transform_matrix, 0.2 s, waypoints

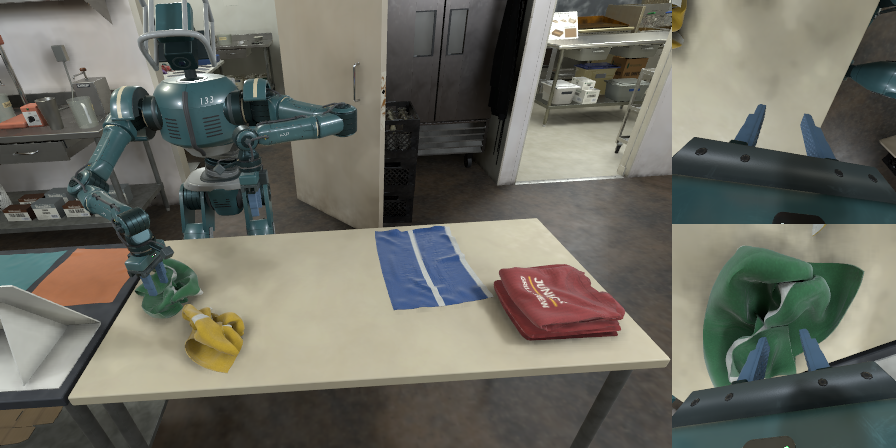R 533 -63 841, 1 0 -100, 98 -21 1, 43. L 371 213 980, 8 0 -100, -100 0 -8, 50. Base. Camera 1353 438 1524, -85 1 -53, 4 100 -5
right matrix: 0.210 0.978 0.011 0.533 0.978 -0.210 0.004 -0.063 0.006 0.010 -1.000 0.841; gripper: 0.043
left matrix: 0.003 -0.997 0.079 0.371 -1.000 -0.002 0.003 0.213 -0.003 -0.079 -0.997 0.980; gripper: 0.050
base: 0.000 0.000 0.000

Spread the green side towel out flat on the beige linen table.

right matrix: 0.216 0.976 0.012 0.532 0.976 -0.216 0.004 -0.063 0.006 0.011 -1.000 0.830
left matrix: 0.003 -0.997 0.079 0.371 -1.000 -0.003 0.003 0.213 -0.003 -0.079 -0.997 0.980
